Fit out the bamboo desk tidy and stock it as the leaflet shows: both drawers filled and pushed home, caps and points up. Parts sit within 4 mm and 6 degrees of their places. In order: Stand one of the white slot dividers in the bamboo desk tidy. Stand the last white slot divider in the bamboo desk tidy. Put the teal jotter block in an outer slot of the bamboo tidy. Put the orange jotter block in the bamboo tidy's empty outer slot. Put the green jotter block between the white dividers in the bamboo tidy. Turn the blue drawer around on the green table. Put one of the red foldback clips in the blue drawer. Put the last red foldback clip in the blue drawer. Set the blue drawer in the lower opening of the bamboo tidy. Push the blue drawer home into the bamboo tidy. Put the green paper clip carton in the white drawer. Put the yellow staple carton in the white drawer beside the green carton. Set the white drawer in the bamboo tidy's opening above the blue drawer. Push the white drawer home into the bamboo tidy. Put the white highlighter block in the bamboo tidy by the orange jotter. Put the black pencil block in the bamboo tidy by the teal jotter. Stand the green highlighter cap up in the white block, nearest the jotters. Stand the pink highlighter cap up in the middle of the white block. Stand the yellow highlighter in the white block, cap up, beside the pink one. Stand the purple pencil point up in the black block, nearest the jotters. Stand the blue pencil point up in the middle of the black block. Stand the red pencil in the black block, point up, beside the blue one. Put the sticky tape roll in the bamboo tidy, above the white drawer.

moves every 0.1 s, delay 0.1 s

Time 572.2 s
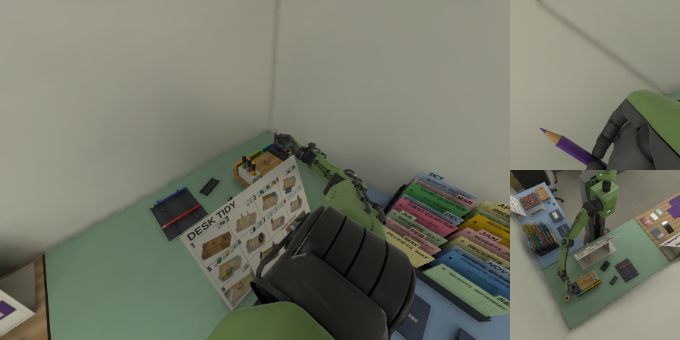C546 R518621421401499512512500599000t518535606i519555608m507544565r490542557e560595325 E451546

Rt500497500i499503500
Rt500495501i499505500
Rt500497500i499507500m500499505r500499504
Rm500500506r500499505
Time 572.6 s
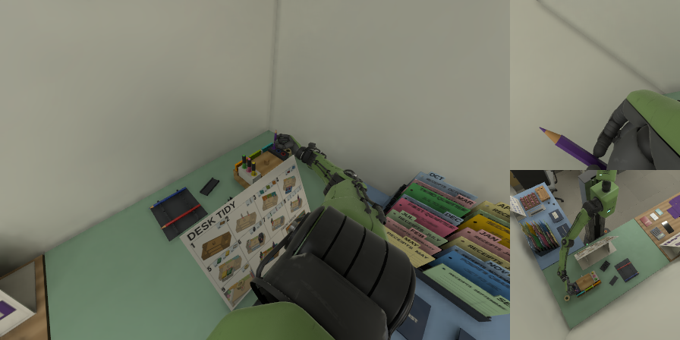C546 R519621421401499512512500599006t518531607i518559608m507544565r490542557e560595325 E451546

Rm500499507r500499505
Rm500500505r500499505
Rr500499504
Rm499500502
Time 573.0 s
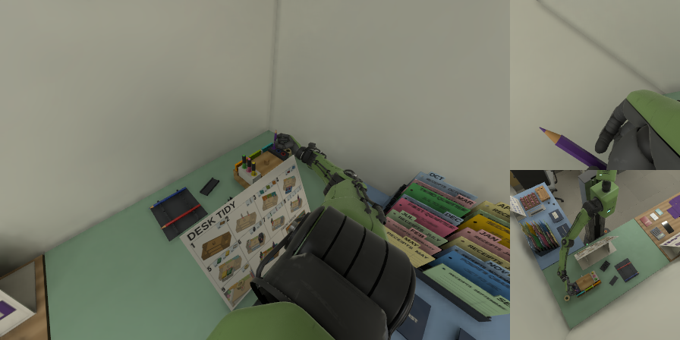C546 R518621421401499512512500599008t518530606i518564608m507543573r490541563e560595325 E451546

Rr500500502
hold
R500498500
R500494500e500494500
R500489499e500489500
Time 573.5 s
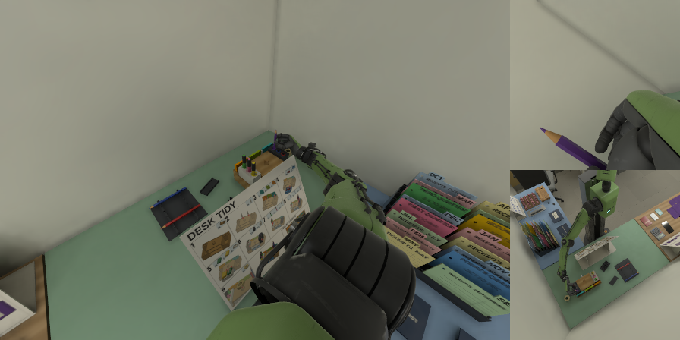C546 R519621421401499512512500599008t518530606i518564608m506543574r490540566e560595325 E451546

R499485499e500484500
R499481499e500482500
R500477499e501478500
R500473499e502475501
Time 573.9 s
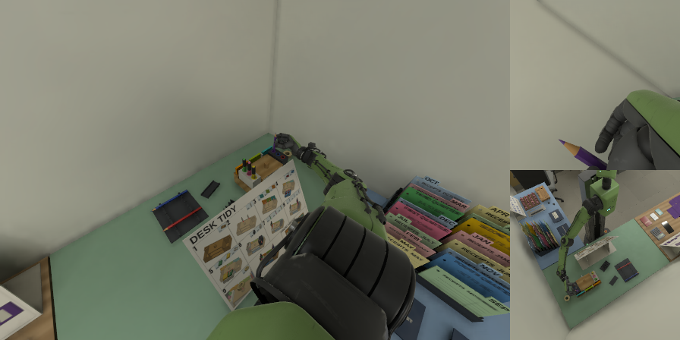C546 R518621421401499512512500599008t518530606i518564608m506543574r490540566e560595325 E451546

R500473499e502475501
R500475499e501477500
R500477499e501478500
R500478499e500478500
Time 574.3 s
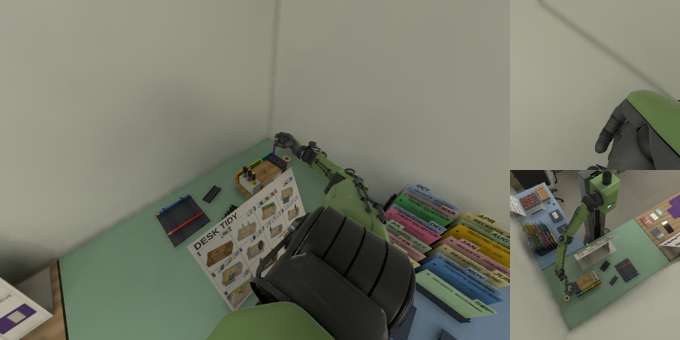C546 R518620421401499511511500599008t518530606i518564608m506543574r490540566e561594325 E451546

R500477499e501478500
R499476499e501478500
R499477499e501478500
R500477499e500478500
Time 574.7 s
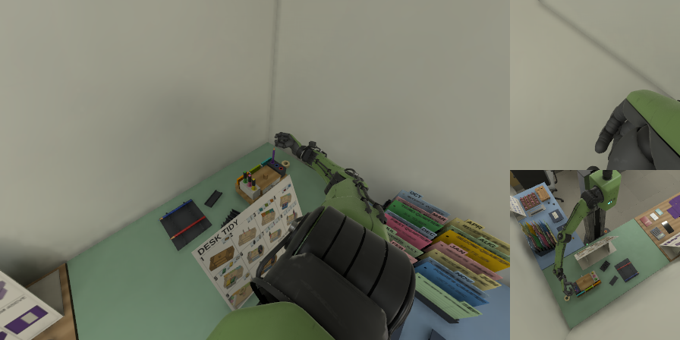C546 R518620422401499511511500599008t518530606i518564608m506543574r490540566e561594325 E451546

R500478499e500478500
R500476499e501478500
R500477499e500478500
R500477499e501478500
